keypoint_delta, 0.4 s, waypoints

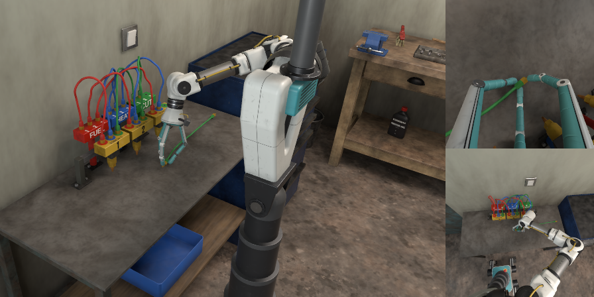R -137 915 1350, -11 94 -31, -97 -17 -17, 22, tips 0 -14 198, 22 13 200, -11 7 200. Base. Camera 929, 4 53 85, 100 -8 0

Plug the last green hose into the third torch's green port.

R513517536469465428480455436t500500503i500500500m499498500 B500500500
